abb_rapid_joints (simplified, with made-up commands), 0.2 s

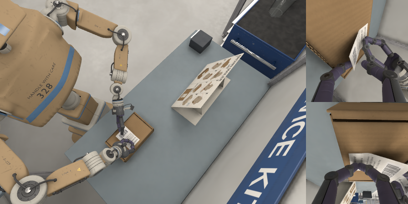R joints 86 30 -114 85 -33 3 -9, 480 -133 93, 22 46 -86, -91 42 0, 0, tips 0 -3 145, 0 8 146. L joints 68 16 -112 92 1 -18 -83, 405 -91 115, 33 -80 -51, 55 -27 79, 18, tips 0 18 146, 0 -17 148. Torso joints 627. Base. Camera 638 -207 1049, -12 34 -93, 95 31 -1
T_ROB_R: MoveAbsJ [85.8,29.6,-114.3,84.8,-33.0,3.2,-9.0], v10, fine, tool0;
T_ROB_R: g_MoveTo 0.0;
T_ROB_R: Set_thumb [0.0,-3.4,144.8];
T_ROB_R: Set_index [0.0,7.7,146.1];
T_ROB_L: MoveAbsJ [67.5,15.5,-111.8,92.0,1.3,-17.7,-82.7], v10, fine, tool0;
T_ROB_L: g_MoveTo 17.5;
T_ROB_L: Set_thumb [0.0,17.5,145.6];
T_ROB_L: Set_index [0.0,-16.6,147.6];
Set_torso [626.5];
Set_base [0.0,0.0,0.0];

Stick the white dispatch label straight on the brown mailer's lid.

T_ROB_R: MoveAbsJ [85.1,29.2,-114.6,84.0,-32.9,3.2,-9.2], v30, fine, tool0;
T_ROB_R: Set_thumb [0.0,3.8,141.7];
T_ROB_R: Set_index [0.0,-6.7,139.9];
T_ROB_L: MoveAbsJ [67.6,16.1,-111.9,93.2,1.2,-18.1,-82.7], v30, fine, tool0;
T_ROB_L: g_MoveTo 17.6;
T_ROB_L: Set_thumb [0.0,17.6,145.6];
T_ROB_L: Set_index [0.0,-17.1,146.7];
Set_base [-0.2,-0.1,0.0];
